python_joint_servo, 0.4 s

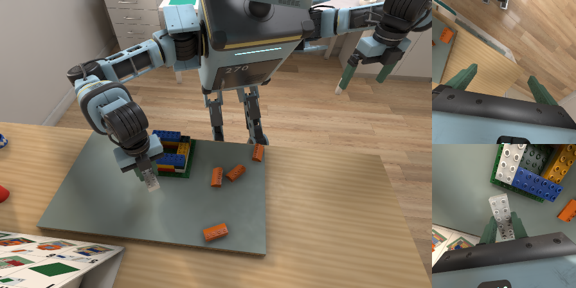R joints 111 70 -67 101 88 -102 16, 491 -432 108, 1 0 -100, -24 97 0, 30. L joints 150 44 -86 106 117 -106 66, 448 206 280, 0 0 -100, 0 100 0, 110. Torso joints 333. Base. Camera 889 -331 683, -61 15 -77, 24 97 0
right.servo_j([1.935, 1.228, -1.175, 1.768, 1.540, -1.784, 0.277])
right.gripper.move(0.030)
left.servo_j([2.622, 0.766, -1.509, 1.842, 2.035, -1.851, 1.154])
left.gripper.move(0.110)
torso.move(0.333)
base.move(0.000, 0.000, 0.000)

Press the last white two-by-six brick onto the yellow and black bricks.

right.servo_j([1.939, 1.271, -1.121, 2.095, 1.657, -1.824, 0.853])
right.gripper.move(0.020)
